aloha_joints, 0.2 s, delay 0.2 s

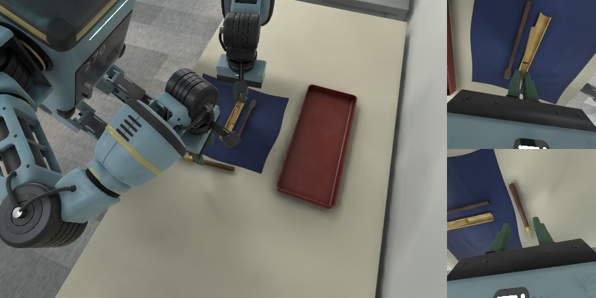R joints 115 40 -76 110 87 -100 -111, 488 -170 864, 1 0 -100, 1 -100 0, 47. L joints 130 15 -95 92 -84 86 -6, 509 19 860, 0 0 -100, -99 -12 0, 8. Torso joints 316. Base. Camera 672 -433 1440, -22 43 -87, 92 39 -4
[2.266, 0.265, -1.665, 1.607, -1.463, 1.503, -0.113, 0.07, 2.003, 0.696, -1.321, 1.922, 1.516, -1.749, -1.943, 0.43, 0.316, 0.000, 0.000, 0.000]

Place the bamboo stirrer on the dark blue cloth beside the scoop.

[2.254, 0.169, -1.656, 1.516, -1.469, 1.508, -0.218, 0.00, 1.990, 0.775, -1.307, 1.952, 1.520, -1.746, -2.100, 0.43, 0.316, 0.000, 0.000, 0.000]
